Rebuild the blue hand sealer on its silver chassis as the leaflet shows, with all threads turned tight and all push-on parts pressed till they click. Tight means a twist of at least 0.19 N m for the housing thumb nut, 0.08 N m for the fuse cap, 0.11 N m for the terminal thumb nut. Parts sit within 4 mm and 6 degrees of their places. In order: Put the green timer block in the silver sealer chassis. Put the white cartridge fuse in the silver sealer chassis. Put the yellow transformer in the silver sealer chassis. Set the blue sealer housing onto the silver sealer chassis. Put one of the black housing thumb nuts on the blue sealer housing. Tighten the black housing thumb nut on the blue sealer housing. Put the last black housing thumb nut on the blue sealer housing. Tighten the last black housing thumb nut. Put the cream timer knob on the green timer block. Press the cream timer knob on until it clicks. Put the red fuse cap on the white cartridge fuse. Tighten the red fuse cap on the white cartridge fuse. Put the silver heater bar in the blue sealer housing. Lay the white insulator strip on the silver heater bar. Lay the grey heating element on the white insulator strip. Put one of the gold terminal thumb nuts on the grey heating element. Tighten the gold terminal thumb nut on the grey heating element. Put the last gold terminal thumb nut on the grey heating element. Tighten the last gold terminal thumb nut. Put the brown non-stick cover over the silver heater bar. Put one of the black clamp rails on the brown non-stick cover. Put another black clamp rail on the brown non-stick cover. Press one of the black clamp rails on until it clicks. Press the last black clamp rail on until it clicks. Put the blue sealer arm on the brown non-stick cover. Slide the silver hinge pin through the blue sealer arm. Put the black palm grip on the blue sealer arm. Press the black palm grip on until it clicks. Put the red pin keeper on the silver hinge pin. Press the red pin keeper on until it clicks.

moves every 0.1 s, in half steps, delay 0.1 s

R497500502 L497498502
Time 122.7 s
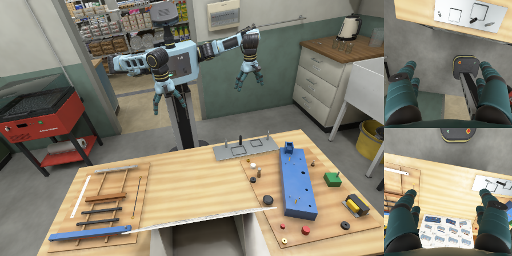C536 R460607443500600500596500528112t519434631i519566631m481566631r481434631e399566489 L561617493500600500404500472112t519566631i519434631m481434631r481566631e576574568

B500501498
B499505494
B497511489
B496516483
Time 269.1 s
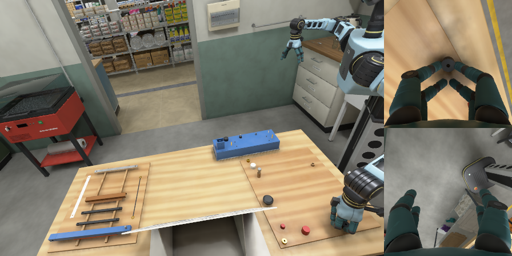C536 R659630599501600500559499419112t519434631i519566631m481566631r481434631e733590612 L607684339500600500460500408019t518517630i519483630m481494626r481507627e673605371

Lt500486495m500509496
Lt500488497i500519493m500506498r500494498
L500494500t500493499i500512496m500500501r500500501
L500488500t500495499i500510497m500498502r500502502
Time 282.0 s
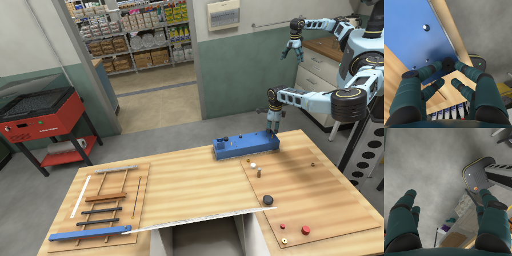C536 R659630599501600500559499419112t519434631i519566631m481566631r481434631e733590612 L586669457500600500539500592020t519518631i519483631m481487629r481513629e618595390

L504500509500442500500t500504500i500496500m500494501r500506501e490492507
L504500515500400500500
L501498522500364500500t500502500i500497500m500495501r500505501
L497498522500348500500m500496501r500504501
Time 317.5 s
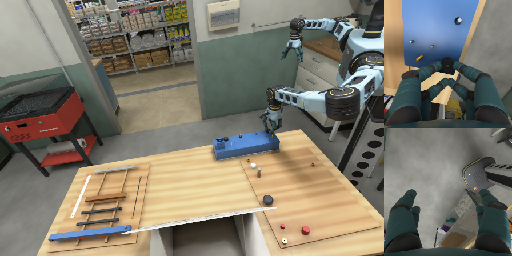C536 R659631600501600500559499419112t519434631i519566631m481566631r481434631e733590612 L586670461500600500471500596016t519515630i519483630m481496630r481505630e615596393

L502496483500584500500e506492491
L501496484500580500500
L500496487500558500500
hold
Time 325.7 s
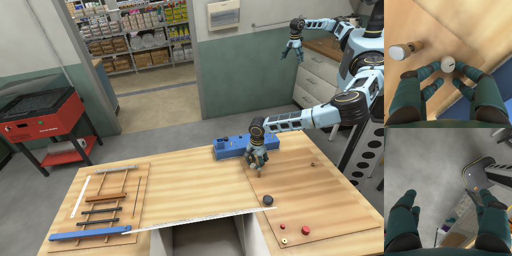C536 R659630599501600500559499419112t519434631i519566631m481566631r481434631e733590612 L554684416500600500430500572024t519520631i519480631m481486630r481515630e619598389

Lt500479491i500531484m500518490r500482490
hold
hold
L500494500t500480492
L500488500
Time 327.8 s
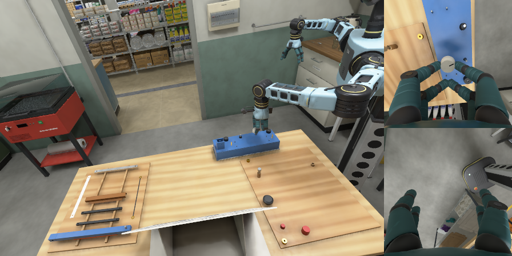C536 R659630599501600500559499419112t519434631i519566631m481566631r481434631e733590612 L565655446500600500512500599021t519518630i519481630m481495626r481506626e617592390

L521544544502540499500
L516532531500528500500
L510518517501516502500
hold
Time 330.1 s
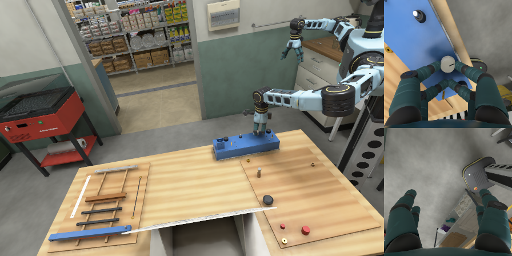C536 R659630599500600500559499419112t519434631i519566631m481566631r481434631e733590612 L568669455501600500538500593021t519518630i519481630m481495626r481506626e612594396

Lt500504500i500496500m500496500r500504500
L502496499t500506500i500495500m500489502r500510502
L502490499t500507500i500494500m500486503r500513503
L502478499t500503501i500497501m500486504r500512504
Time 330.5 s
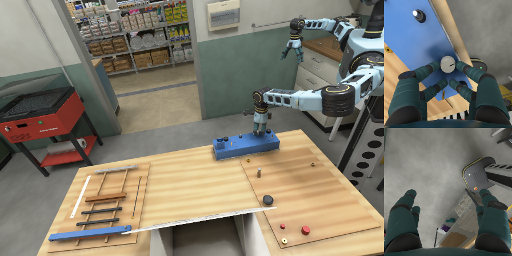C536 R659630599501600500559499419112t519434631i519566631m481566631r481434631e733590612 L568669455501600500538500593030t519523630i519477631m481490626r481511627e612594396

L502470499i500499500m500490503r500509503
L502470499m500494502r500506502
L502476499m500496501
hold
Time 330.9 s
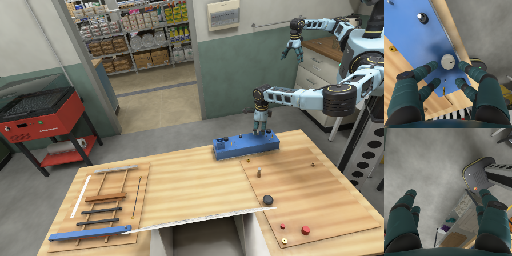C536 R659630599501600500559499419112t519434631i519566631m481566631r481434631e733590612 L568665455501600500538500593036t519526631i519474631m481477630r481523631e613593395

hold
Lr500501500
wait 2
Lt500494500i500504500m500504500r500495500
Lr500495500
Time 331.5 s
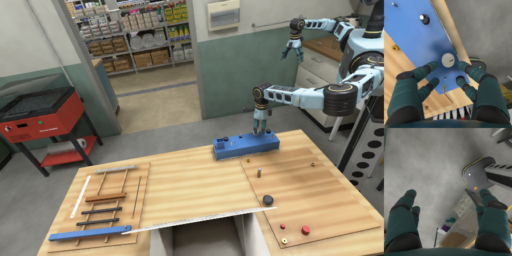C536 R659630599501600500559499419112t519434631i519566631m481566631r481434631e733590612 L568664455501600500538500593036t519526631i519474631m481475631r481525631e613593395

Lt500494500i500504500m500504500
Lt500494500i500504500m500504500r500495500
Lt500494500i500504500m500504500r500495500
Lt500494499i500504500m500504500
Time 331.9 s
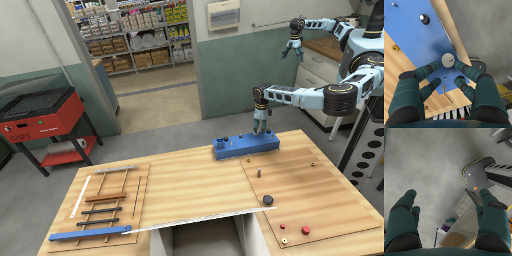C536 R659630599501600500559499419112t519434631i519566631m481566631r481434631e733590612 L568664455501600500538500593024t519518631i519478631m481479631r481520631e613593395

Lt500494499i500504500m500504500r500495500
Lt500495500i500504500m500504500r500496500
L502500499t500496500i500504500m500504500r500495500
L503504500t500496500i500504500m500504500r500495500
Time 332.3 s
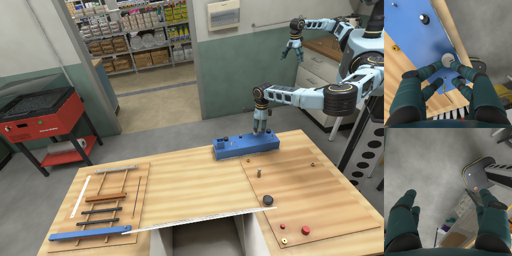C536 R659630599501600500559499419112t519434631i519566631m481566631r481434631e733590612 L568664455501600500538500593012t519511631i519483631m481484631r481515631e613593395

L503508500t500495500i500504500m500504500r500495500
L503512500i500504500m500504500r500495500
L502516499t500497500i500504500m500504500r500495500
L502518499i500504500m500504500r500495500
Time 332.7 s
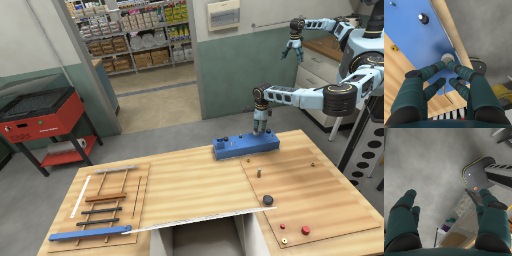C536 R659630599501600500559499419112t519434631i519566631m481566631r481434631e733590612 L569665455501600500538500593002t519506631i519488631m481488631r481509631e613593395

L503522498i500504500m500504500
L502528496i500499500m500504500
L502530496499500498500m500505500
L502530496t500491495i500516493m500516492r500484491
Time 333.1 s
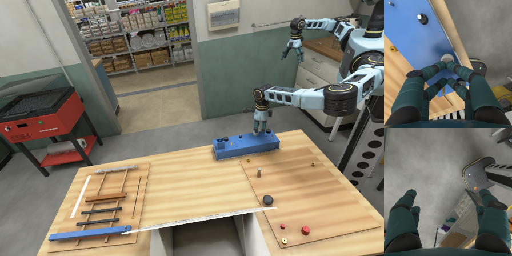C536 R660630599500600500559500419112t519434631i519566631m481566631r481434631e733590612 L569665456499600500538500593000t519504631i519489631m481492631r481506631e613593396

L501530494t500481488i500532481m500530479r500469478
Lt500474481i500542469m500539466r500460464
Lt500477484i500539472m500537468r500461466
hold
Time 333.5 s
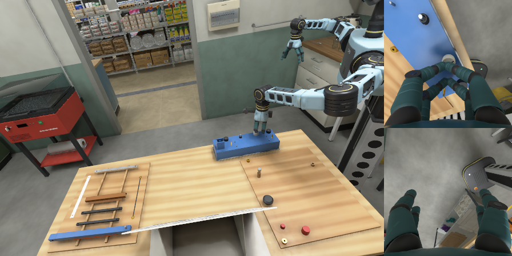C536 R660630599500600500559500419112t519434631i519566631m481566631r481434631e733590612 L568666455498600499538501593000t519500628i519491628m481495630r481504630e613594396

hold
hold
L503510500500500497500t500478485i500538473m500536469r500462467
L502498499500500500500t500488492i500528484m500526480r500472479
L502492499t500509500i500505498m500501495r500498495
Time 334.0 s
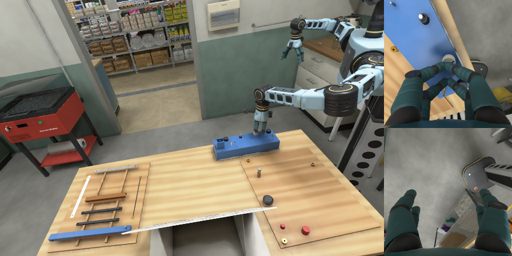C536 R660630599500600500559500419112t519434631i519566631m481566631r481434631e733590612 L568666455498600499538502593000t519500628i519491628m481495630r481504630e613594396

L503488500500500497500t500523504i500486503m500482501r500519501
L503486500501500494500t500523503i500483503m500481501r500521501
L504484499t500518502m500483502
L504488499t500508500m500491501
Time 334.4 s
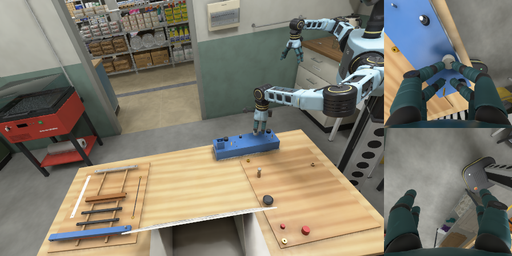C536 R659631599501600500559499419112t519434631i519566631m481566631r481434631e733590612 L568665455499600499538501593020t519519631i519483630m481483630r481516630e613593395

L502492499500500497500t500502500
hold
hold
hold
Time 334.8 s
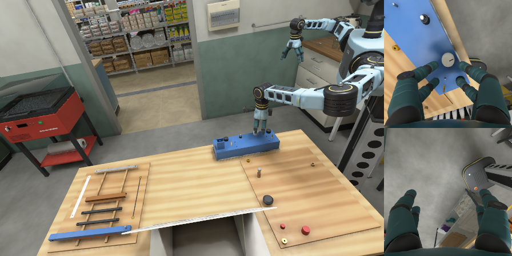C536 R659630599500600500559499419112t519434631i519566631m481566631r481434631e733590612 L568664455500600499538501593035t519526631i519475631m481475631r481525631e613593395

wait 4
L503500498
hold
hold
hold
L502496489500496500500i500501500m500501500
L503492478500492500500t500496499i500507499m500507499r500494499
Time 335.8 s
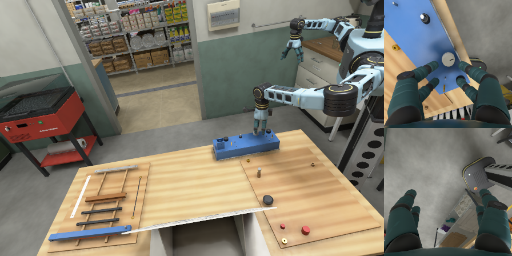C536 R659630599501600500559499419112t519434631i519566631m481566631r481434631e733590612 L569664455501600499538500593035t519526631i519475631m481475631r481525631e613593395

L505486456500484500500t500500501i500501500m500501500r500500501
L508480434500476500500t500494499i500508498m500508498r500492498
L508474408500466500500t500501501i500497501m500497501r500502501
L510468387500458500500t500501500
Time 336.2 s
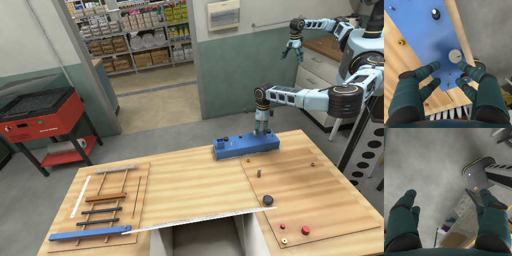C536 R659630599501600500559499419112t519434631i519566631m481566631r481434631e733590612 L569662450501600499531500595029t519524631i519479630m481478630r481522631e616593391

L512464370500452500500r500504501
L514462362500448500500m500498500
L514466356500446500500i500499500
L513470355500444500500
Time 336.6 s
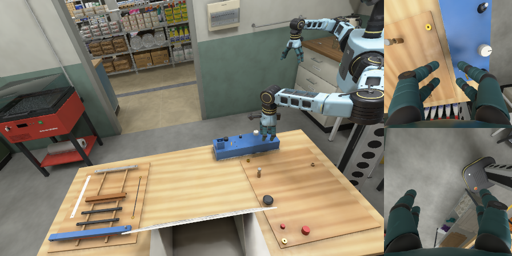C536 R659630599500600500559499419112t519434631i519566631m481566631r481434631e733590612 L570657432500600500508500600033t519525631i519476631m481476631r481524631e628594381

L515478354497444500500
L513484352497444500500e573514470
L515490351497444500500e566516475
L515496351500444500500e560518480
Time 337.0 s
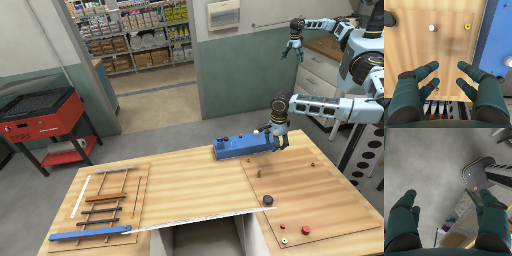C536 R659630599501600500559499419112t519434631i519566631m481566631r481434631e733590612 L572653409500600500478500598033t519525631i519476631m481476631r481525631e641595374

L515504354500444500500
L516514355499444498500
L514524359497446500500
L513534365497448500500
